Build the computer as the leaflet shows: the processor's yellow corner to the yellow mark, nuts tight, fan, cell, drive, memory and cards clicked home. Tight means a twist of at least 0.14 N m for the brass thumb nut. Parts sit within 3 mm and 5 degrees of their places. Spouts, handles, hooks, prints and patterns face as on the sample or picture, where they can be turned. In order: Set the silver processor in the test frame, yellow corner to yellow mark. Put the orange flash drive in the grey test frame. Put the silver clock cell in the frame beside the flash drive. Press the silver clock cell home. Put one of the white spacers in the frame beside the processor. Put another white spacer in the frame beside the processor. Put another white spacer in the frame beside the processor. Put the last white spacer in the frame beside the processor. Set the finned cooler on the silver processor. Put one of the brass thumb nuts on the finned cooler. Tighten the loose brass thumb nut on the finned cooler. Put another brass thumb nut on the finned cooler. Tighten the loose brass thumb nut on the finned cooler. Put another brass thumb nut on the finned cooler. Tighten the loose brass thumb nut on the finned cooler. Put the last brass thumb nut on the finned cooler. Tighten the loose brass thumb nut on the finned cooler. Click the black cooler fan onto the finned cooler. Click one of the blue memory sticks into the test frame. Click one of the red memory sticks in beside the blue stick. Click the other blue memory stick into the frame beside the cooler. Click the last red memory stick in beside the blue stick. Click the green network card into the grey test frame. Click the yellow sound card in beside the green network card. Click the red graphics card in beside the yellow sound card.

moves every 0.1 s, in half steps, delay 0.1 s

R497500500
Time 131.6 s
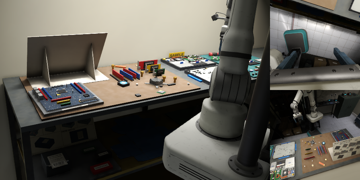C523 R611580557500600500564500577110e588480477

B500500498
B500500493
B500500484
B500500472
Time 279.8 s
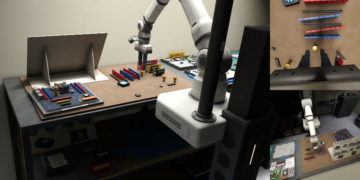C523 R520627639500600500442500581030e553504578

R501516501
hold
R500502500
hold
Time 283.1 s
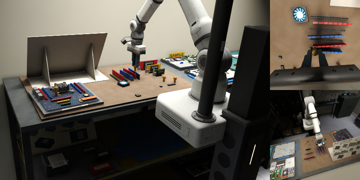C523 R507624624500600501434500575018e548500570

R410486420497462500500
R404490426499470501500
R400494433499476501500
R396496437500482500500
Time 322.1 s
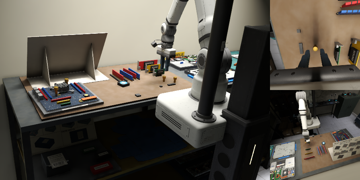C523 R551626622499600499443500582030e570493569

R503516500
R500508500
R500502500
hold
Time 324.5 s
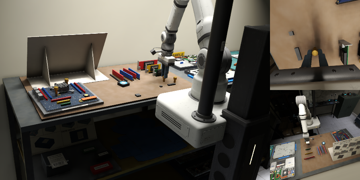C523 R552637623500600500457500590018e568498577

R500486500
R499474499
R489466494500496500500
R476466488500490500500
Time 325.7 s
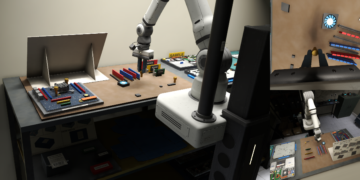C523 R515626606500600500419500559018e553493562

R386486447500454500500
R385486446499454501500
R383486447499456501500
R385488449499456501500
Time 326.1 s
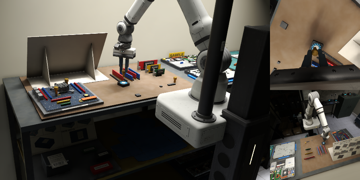C523 R490623595501600500404500528018e542495556

R385488449499456501500
R386486447499456501500
R386486447500456500500
R386486447500456500500
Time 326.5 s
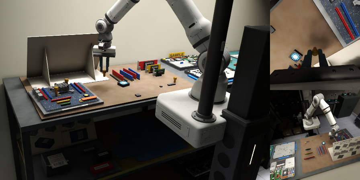C523 R465620584501600500400501495018e530501550

R385486449499456501500
R385486449499454501500
R386486447500454503500
R386486447500456503500
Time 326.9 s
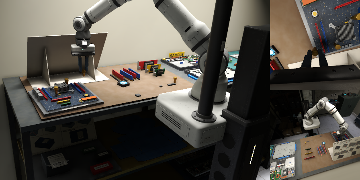C523 R440617573501600500408501462018e517510545

R386486447499458501500
R389488450500458500500
R403496456500462500500
R422506465500470503500
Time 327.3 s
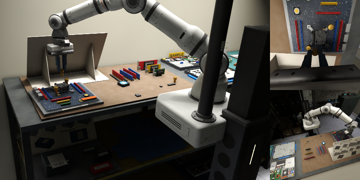C523 R416615562501600500424501435018e504525541

R449520478500480503500
R470532488499490501500
R487536496499496501500
R497534500
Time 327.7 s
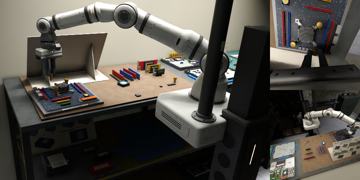C523 R406620557501600499433500425018e496540538

R501524501
R500516500
R500508500
hold
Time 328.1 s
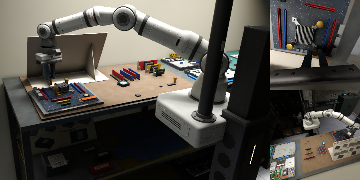C523 R406625558500600499434500425018e495542539

hold
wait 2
R500502500
R500504500
R500508500
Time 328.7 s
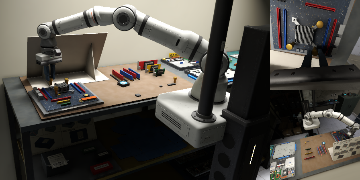C523 R406625558500600499434500425018e495543539

R501510501499500501500
R501510501
R500506500
R500506500
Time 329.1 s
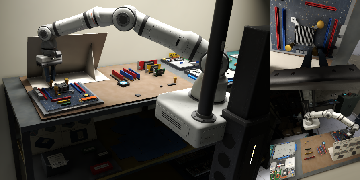C523 R406627558499600499434499425018e495543539

R500504500
R500504500
hold
hold
R500504500500524500500
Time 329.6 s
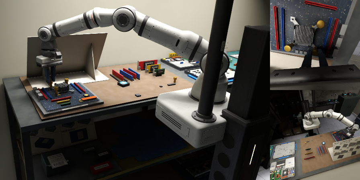C523 R406628558499600499434499425018e494544539

R500504500500550500500
R500504500499578499500
R500504500499598499500
R500504500499608499500
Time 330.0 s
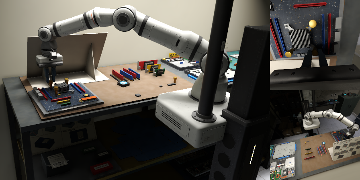C523 R406628558499600499413499451018e494543539

R500504500500608497500
R500504500500610497500
R500504500499610499500
R501504499499610499500
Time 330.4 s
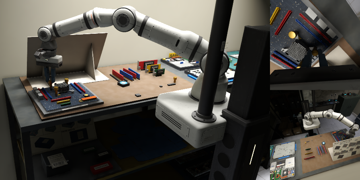C523 R406628558499600499404500528018e494544539

R501504499499610499500
R501504499499610499500
R501504499499610499500
R501504499497610497500
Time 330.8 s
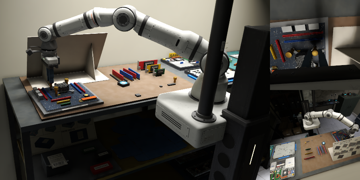C523 R406628558499600499454500589018e494543539

R501504499497608497500
R501504499499608499500
R501504499499610499500
R501502499497610500500
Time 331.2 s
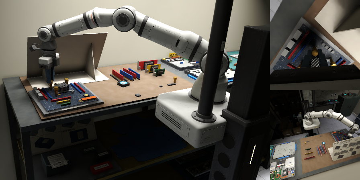C523 R406628558499600500532501595018e494544539

R501502499497610500500
R501502499499610499500
R501502499499608499500
R501502499499608499500
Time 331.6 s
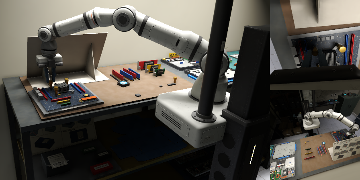C523 R406628558499600499591501542018e494543539

R501502499499610499500
R501502499499610499500
R501502499499608499500
R501502499499608499500
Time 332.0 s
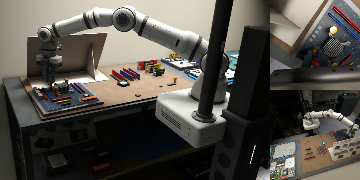C523 R406628558499600499593500463018e494544539

R501502499499608499500
R501502499499608499500
R501502499499602499500
R501502499499576499500
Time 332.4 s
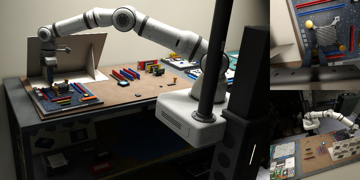C523 R406628558499600499538500407018e494544539

R501502499500544500510
R501502499500518500508
hold
hold
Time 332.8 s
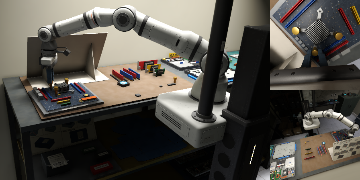C523 R406628558499600500500500400022e494543539

R500498500500496500500
R500498500500478500500
R500500500500452500500
R500500500500422500500
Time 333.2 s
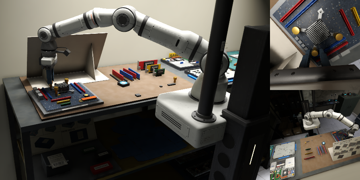C523 R406629558500600499507499400026e494543539

R500500500500400500500
R500500500499390501500
R500500500500388503500
R500498500501388501500
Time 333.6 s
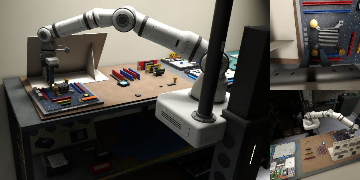C523 R406629558500600499568499427026e494544539

R500498500501388501500
R500500500500388500500
R501500501501388501500
R500500500501386501500
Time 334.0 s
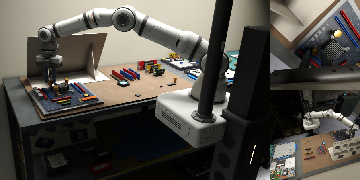C523 R406629558499600499600501501026e494544539

R500498500501386501500
R500500500500388500500
R500500500500388500500
R500500500501388501500
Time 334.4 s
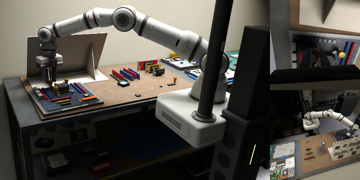C523 R406629558499600499566502576026e494544539

R500500500501388501500
R501498499501388501500
R501500499501388501500
R500500500501386501500
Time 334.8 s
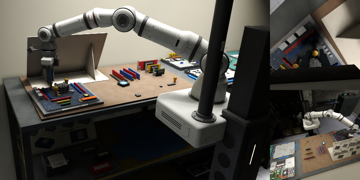C523 R406629558499600499488501599026e494544539

R500498500501386501500
R500498500501388501500
R500500500501388501500
R500500500501388501500
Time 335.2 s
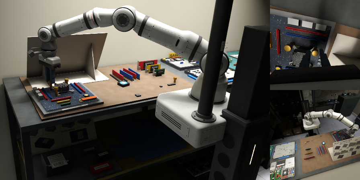C523 R406628558499600499418500557026e494543539

R500500500501388501500
R500498500501388501500
R500500500501388501500
R500500500501388501500
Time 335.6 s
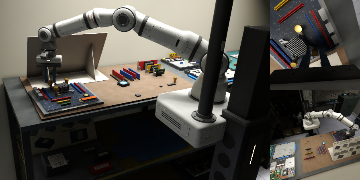C523 R406629558499600499403499478026e494544539

R500500500501392501500
R500498500500422500500
R500500500500456500500
R500500500500482500500
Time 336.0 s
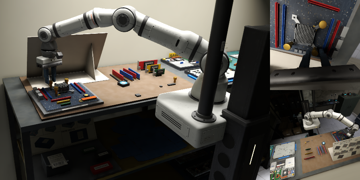C523 R406629558499600499443498418026e494544539

R501500499500494500500
hold
R500500500500500500488
hold
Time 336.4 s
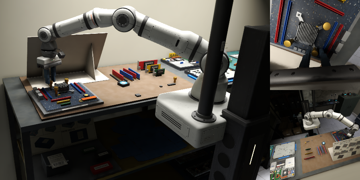C523 R406629558499600499450498413026e494544539

hold
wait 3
R499498499500500500495
hold
hold
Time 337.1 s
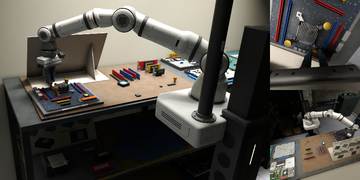C523 R406629558500600499450499413018e494544539

R499498499500524500500
R499498499500550500500
R499498499500576500500
R499498499500594500500
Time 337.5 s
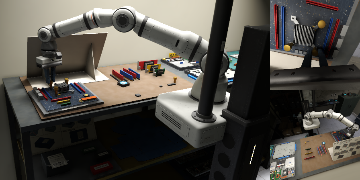C523 R406629558500600499431499428018e494544539

R499498499500604500500
R499498499499606499500
R501498499499606499500
R501498499499606499500
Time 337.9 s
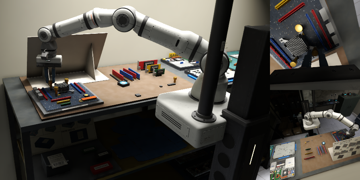C523 R406629558499600499400499495018e494544539

R500498500499606499500
R501498499499604499500
R501498499499604499500
R501498499499604499500
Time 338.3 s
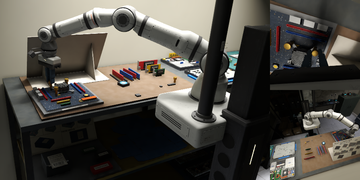C523 R406629558499600499426500567018e494544539

R501498499499604499500
R501498499499606499500
R501498499499606499500
R501498499497604500500
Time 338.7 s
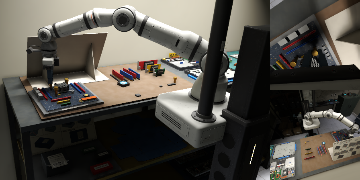C523 R406629558499600500495500600018e494543539

R500498497497604500500
R500498497497604500500
R500498497499604499500
R500498497497604500500
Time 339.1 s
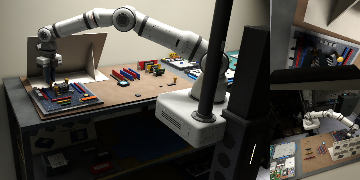C523 R406629558499600500566501575018e494544539

R500498497497604500500
R500498497497606500500
R500498497499606499500
R500498497499604499500
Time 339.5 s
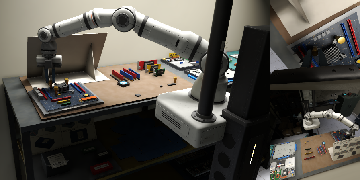C523 R406629558500600499600501507018e494544539

R500498497500604500500
R500498497499604501500
R500498497497604500500
R500498497497604500500
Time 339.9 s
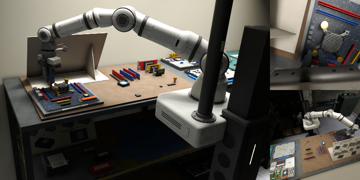C523 R406629558499600499576500435018e494544539

R500498497499604499500
R500498497499600499500
R500498497499574499500
R500498497500542500510
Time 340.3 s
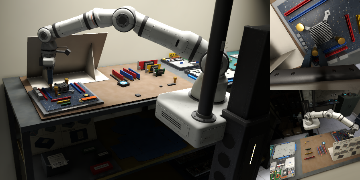C523 R406629558500600499513499401018e494544539

R500498497500518500509
R500498497499506501500
hold
R501498501500496500500
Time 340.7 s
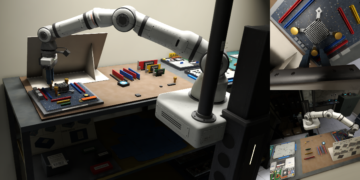C523 R406629557499600499499499400027e494544539

R500500503500476500500
R500500500500452500500
R500500500500422500500
R500500500501400501500
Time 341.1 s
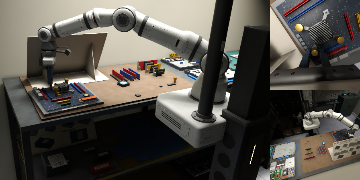C523 R406629558499600499524499403027e494544539

R500500500501390501500
R500498500501388501500
R500500500500386500500
R501500501500386500500
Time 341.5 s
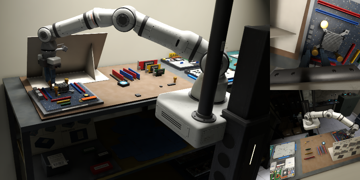C523 R406629558499600499587500451027e494544539

R501500501501388501500
R500498500501388501500
R501498499501388501500
R501500499501388501500
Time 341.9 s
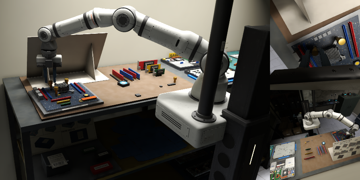C523 R406628558499600499595501533027e494544539

R500500500500388500500
R500500500500388500500
R500500500501388501500
R500498500501386501500
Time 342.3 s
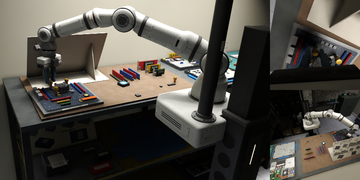C523 R406629558499600498539502592027e494544539

R500498500501386501500
R500500500501388501500
R500500500501388501500
R501498499501388501500
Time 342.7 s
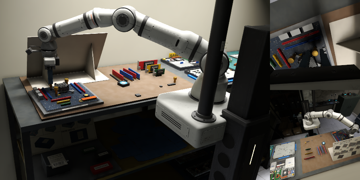C523 R406629558499600499458501591027e494544539

R500500500501388501500
R500500500501388501500
R500500500503388500500
R500500500501388501500
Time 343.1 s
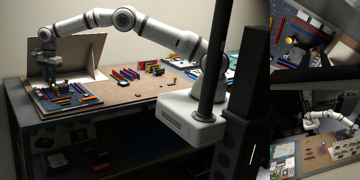C523 R406629558499600499404500529027e494544539

R500500500500388500500
R501498501500386500500
R500500500501386501500
R501500499501394501500
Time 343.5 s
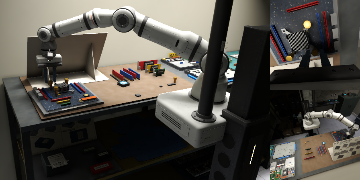C523 R406629558500600499414499448027e494544539

R501500499501424501500
R500498500500456500500
R500498500500480500500
hold
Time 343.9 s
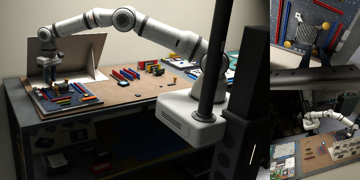C523 R406629558500600499449499414027e494544539

hold
R500500500500500500487
hold
hold
hold
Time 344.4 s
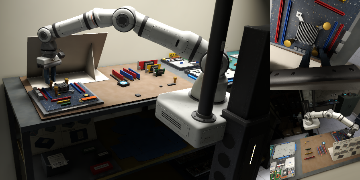C523 R406629558500600499450499413022e494544539

hold
hold
R499498499500500500495
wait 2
R499498499500524500500
R499498499500552500500
